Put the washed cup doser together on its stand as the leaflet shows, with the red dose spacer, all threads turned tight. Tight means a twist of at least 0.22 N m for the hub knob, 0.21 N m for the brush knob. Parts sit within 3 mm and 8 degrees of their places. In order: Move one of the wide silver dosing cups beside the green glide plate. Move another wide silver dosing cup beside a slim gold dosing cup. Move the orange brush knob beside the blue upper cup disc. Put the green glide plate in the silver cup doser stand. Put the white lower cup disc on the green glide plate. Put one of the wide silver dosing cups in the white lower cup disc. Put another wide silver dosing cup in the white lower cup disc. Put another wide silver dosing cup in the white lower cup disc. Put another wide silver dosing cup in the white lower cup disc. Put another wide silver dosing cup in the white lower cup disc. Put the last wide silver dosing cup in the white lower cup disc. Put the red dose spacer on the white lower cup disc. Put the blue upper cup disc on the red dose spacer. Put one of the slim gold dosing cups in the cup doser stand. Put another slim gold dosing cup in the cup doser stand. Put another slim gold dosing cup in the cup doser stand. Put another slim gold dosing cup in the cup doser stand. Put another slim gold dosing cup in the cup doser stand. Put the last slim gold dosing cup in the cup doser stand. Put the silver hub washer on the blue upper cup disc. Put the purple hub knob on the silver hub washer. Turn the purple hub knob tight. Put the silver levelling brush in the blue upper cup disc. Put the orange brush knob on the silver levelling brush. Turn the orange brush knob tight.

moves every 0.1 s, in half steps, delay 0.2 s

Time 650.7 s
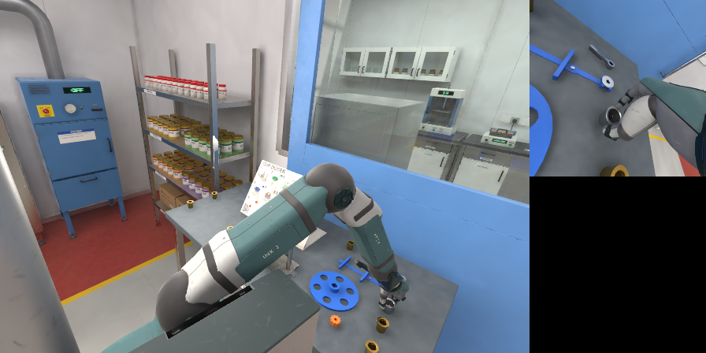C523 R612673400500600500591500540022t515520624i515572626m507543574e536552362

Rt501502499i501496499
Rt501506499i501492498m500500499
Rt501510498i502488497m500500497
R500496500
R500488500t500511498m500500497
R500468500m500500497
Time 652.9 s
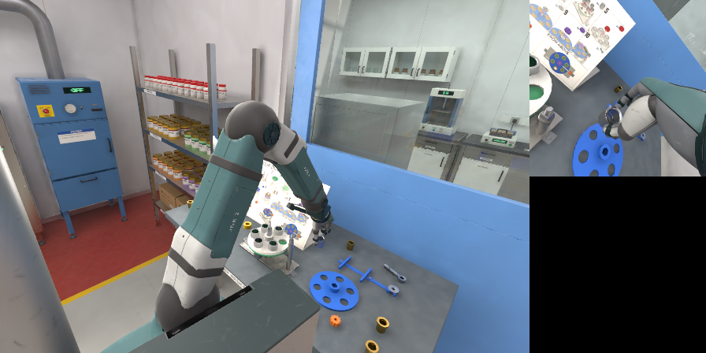C523 R554637437501600500564500577020t515521624i516569625m507544563e496525363

R391508572502474501500
R421546551502482501500
R455576530499490502500
R478578514499496502500
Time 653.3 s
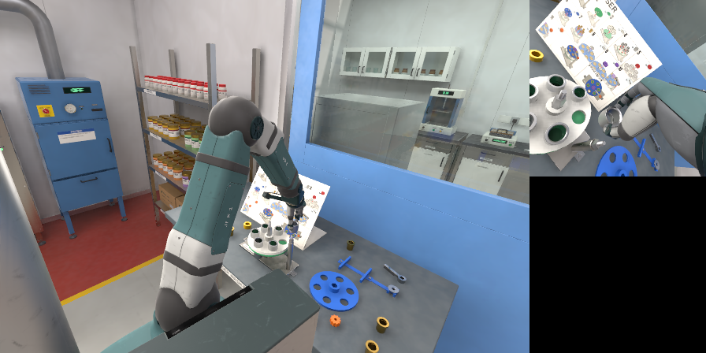C523 R530635453501600500546500589020t515521624i516569625m507544563e489525369

R490556506
R493528501
hold
hold
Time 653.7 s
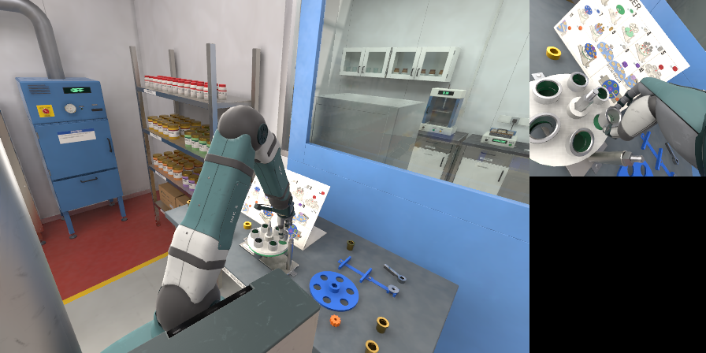C523 R526649456500600499543501590020t515521624i516569625m507544563e492530376

R500500500
hold
R502502501502502501500
R504506500501504503500
R504516500501504503500
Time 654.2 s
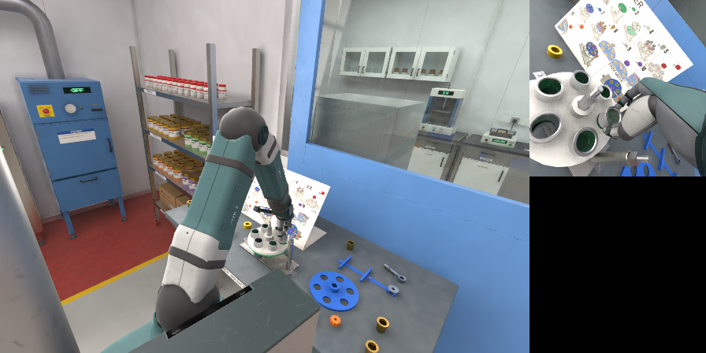C523 R526650456500600500544500590020t515521624i516569625m507544563e492530377

R502524501
R500518500
hold
hold
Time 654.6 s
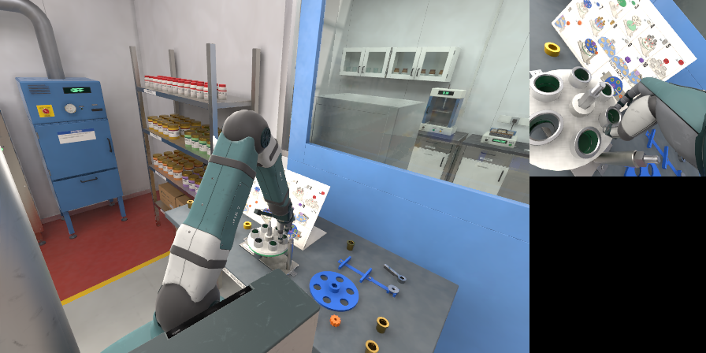C523 R527653456499600500546500589020t515521624i516569625m507544563e493532379

Rt501508499i500492499m500501499
Rt500503500i500497500m500501500
Rt500499500i500501500m500499500
Rt500497500i501503500m500499501
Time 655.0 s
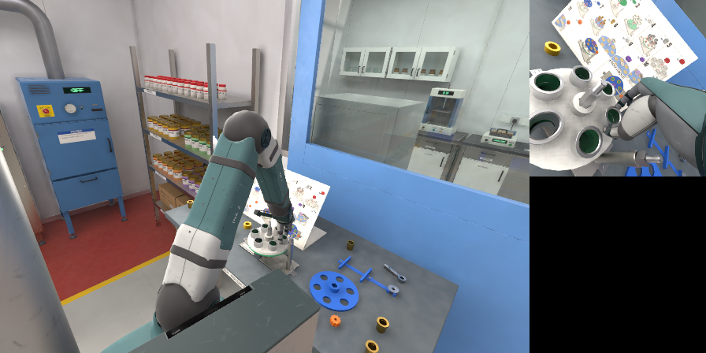C523 R527654456499600501546500589021t516521624i515569626m507545563e493532379

Rt500495500i501505500
Rt500489500i500512500m500499505
Rt500493500m500500506
Rm500500506
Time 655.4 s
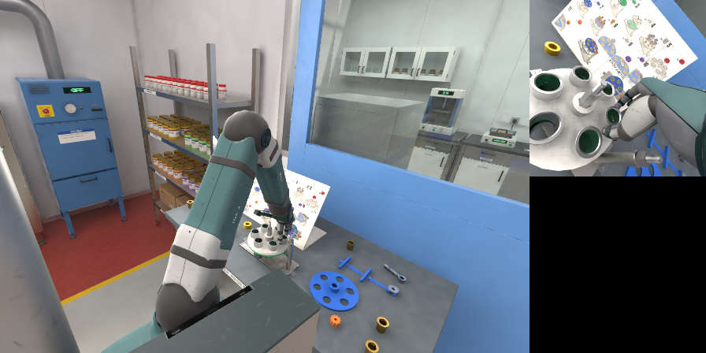C523 R527653456499600501546500589026t516517625i516574626m507544564e493532379

Rm500500506
hold
hold
R500498500m499500501
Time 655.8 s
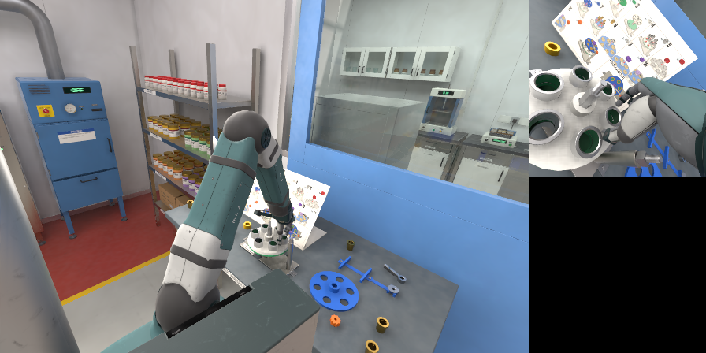C523 R527653456499600501546500589037t515511624i516583626m507543572e493532379

R500496500
R500494500m500500501
R500490500
R500472500
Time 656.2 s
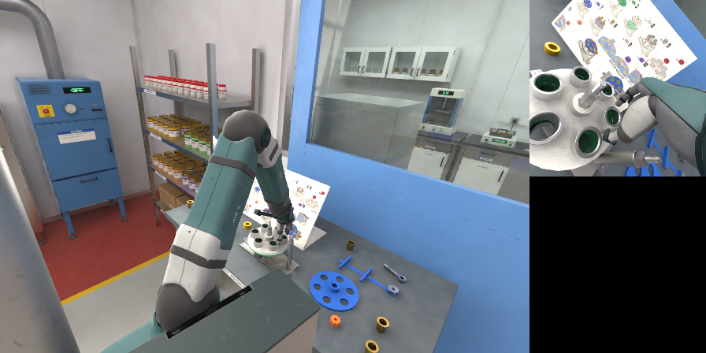C523 R527653456499600501546500589037t516511624i516583626m506543574e493532379

R496448500
R475424506500494500500
R449414514500488500500
R419420526500482500500
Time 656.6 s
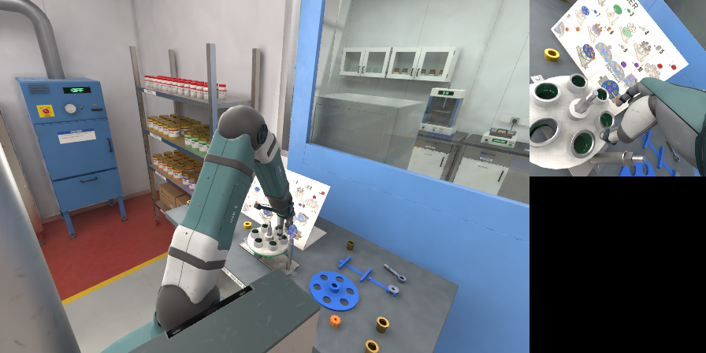C523 R525643457499600501544500590037t516511624i516583626m506543574e490527373

R399436532499478502500
R392446533499476502500
R397452531500478500500
R417464525500482500500
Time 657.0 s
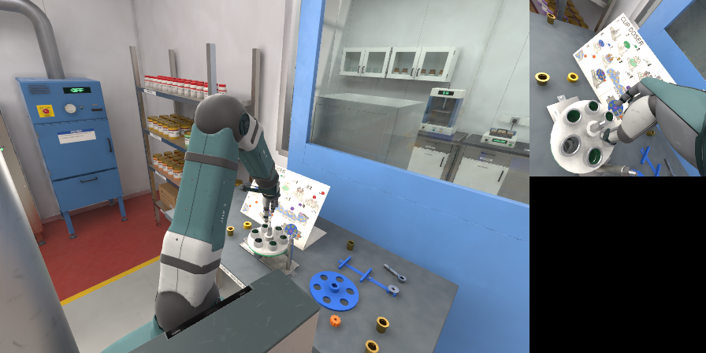C523 R509629461499600500533500595037t516511624i516583626m506543574e483523367

R440476518499488502500
R466488511499494502500
hold
hold
